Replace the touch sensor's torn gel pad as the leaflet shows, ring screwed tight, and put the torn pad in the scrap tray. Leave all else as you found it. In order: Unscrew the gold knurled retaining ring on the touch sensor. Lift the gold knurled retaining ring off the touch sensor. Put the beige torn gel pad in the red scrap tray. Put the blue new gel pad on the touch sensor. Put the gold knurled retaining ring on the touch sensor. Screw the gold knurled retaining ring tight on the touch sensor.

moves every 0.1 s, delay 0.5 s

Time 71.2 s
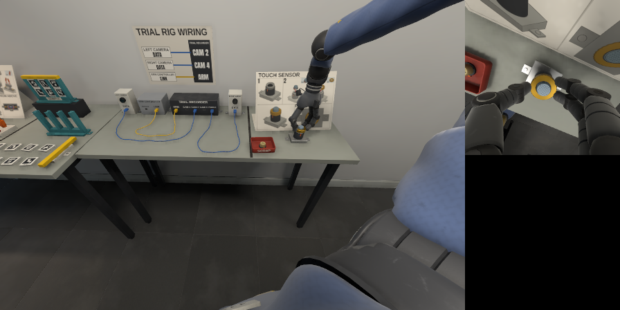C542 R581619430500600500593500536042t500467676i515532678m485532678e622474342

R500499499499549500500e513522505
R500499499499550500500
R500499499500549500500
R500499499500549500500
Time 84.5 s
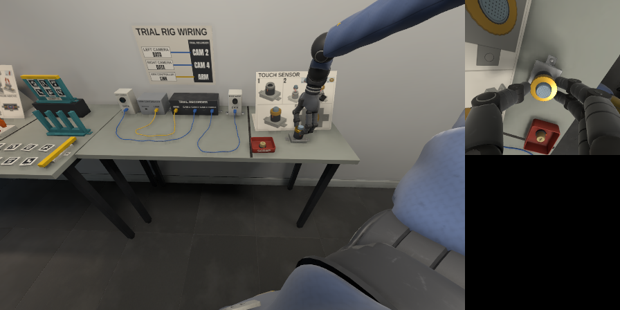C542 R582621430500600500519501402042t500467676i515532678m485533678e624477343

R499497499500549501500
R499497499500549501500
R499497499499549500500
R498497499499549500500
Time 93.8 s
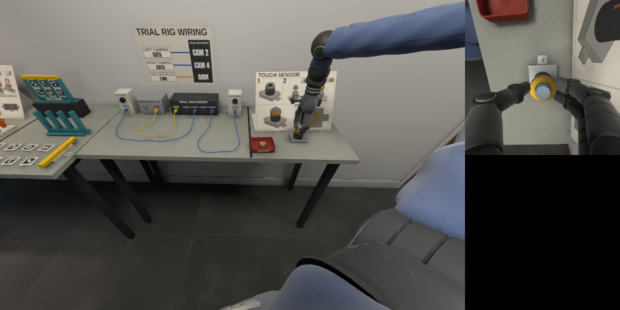C542 R581622429499600499517501599042t500466676i515530677m485532678e643504344

hold
hold
hold
hold
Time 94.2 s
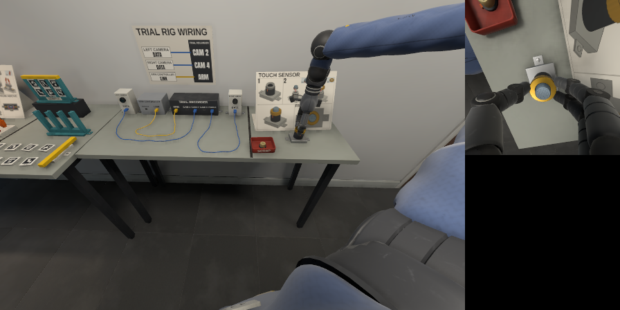C542 R581622429499600499532501595042t500466676i515530677m485532678e644505344

R500498499501500500500t500511497i500494499m500491498
R501497499501498499500t500501500i500499500m500499500
R501497499500497499500t500499500i500501500m500501500
R500497499500497500500t500498500i500502500m500503500
R500494499500497500500t500497500i500503500m500504500
R500489499t500494500i500508500m500507500
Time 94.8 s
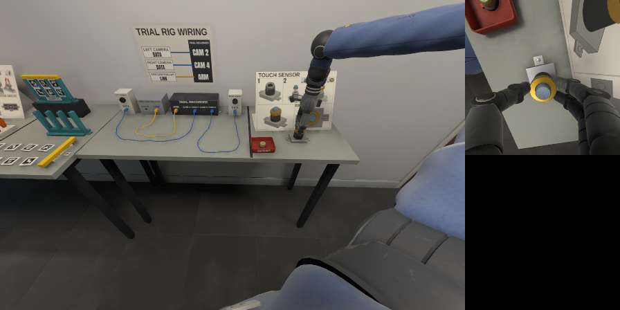C542 R581622429499600499531501595042t500467676i515530677m485532678e644505344

R499481499500498500500t500490500i500511500m500509500e493482497
R499472498t500493500i500508500m500507500e491475494
R499464498500498500500t500497500e490472492
R500461498500498500500i500502500e486467491
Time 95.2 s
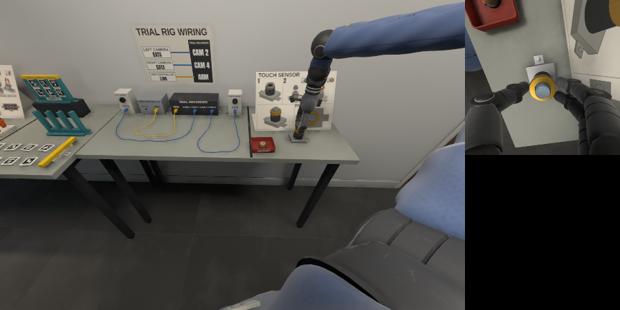C542 R581621429500600500527501596047t500464676i515533678m485534678e643505344

R500464499500498500500e487471492
R499470499e491483495
R500480499500498500500e495492498
R500488499e497497501
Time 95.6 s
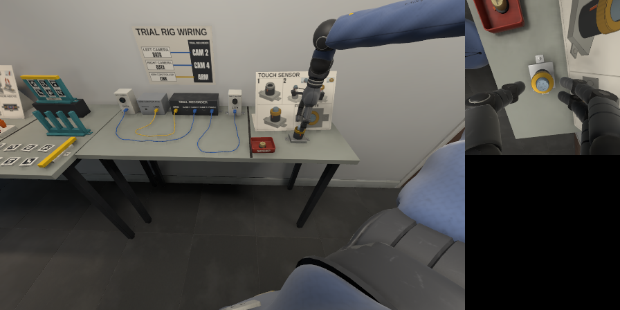C542 R581612429499600500525501597065t500455676i515542678m485542678e641498342

R500493499
hold
R499498498
hold
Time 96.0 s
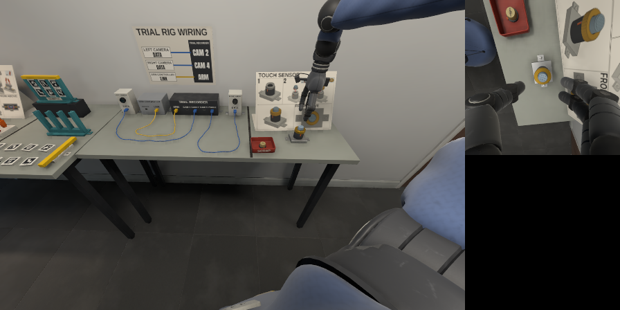C542 R581599430499600500523500597065t500455676i515543678m485543678e637486338

hold
hold
hold
hold
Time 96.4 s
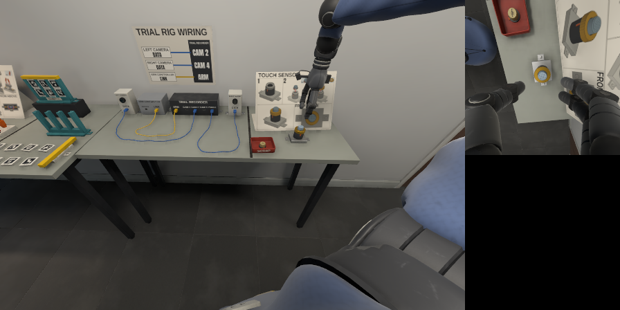C542 R582597430499600500521500598065t500455676i515543678m485543678e637485337

hold
hold
hold
hold
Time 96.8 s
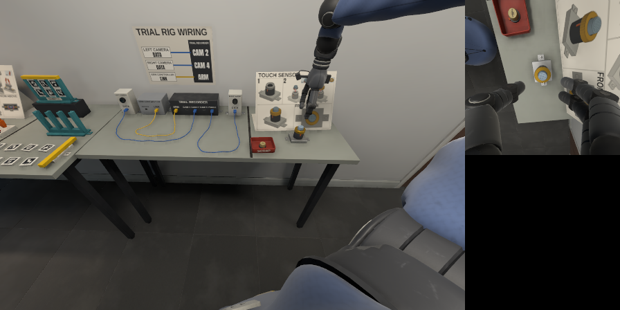C542 R581597429499600500521500598065t500455676i515543678m485543678e637485337

hold
hold
hold
hold
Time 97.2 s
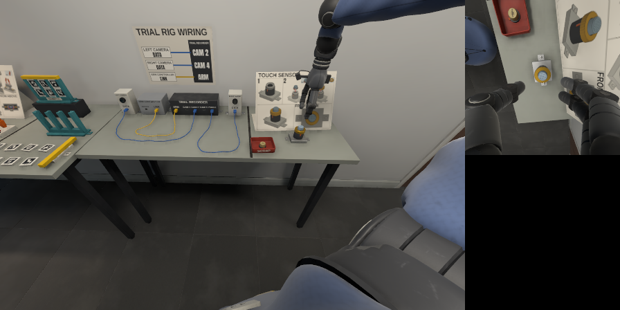C542 R581597429499600500521500598065t500455676i515543678m485543678e637485337

done
